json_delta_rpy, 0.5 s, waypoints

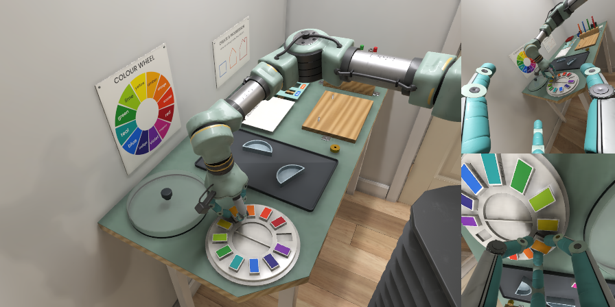R 496 -273 839, -17 2 -99, 48 -87 -10, 21, tips 0 -17 145, 17 10 146, -16 9 146. L 425 107 1050, 23 -97 -7, -97 -22 -4, 142, tips 0 82 147, 71 -41 147, -71 -41 147. Base. Camera 476 229 1460, 4 -75 -66, -100 0 -6

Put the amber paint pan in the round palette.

{"right": {"position": {"x": 2.2, "y": -0.9, "z": -7.8}, "rotation": {"roll": -0.7, "pitch": -3.6, "yaw": 0.2}, "grip": 0.04, "thumb": {"thumb_x": 0.0, "thumb_y": 3.4, "thumb_z": -1.6}, "index": {"index_x": -8.0, "index_y": -2.0, "index_z": -3.0}, "middle": {"middle_x": 7.0, "middle_y": -3.0, "middle_z": -3.0}}, "left": {"position": {"x": -0.2, "y": 0.1, "z": 0.1}}, "base": {"forward": -0.1, "left": 0.1, "turn_left": 0.0}}
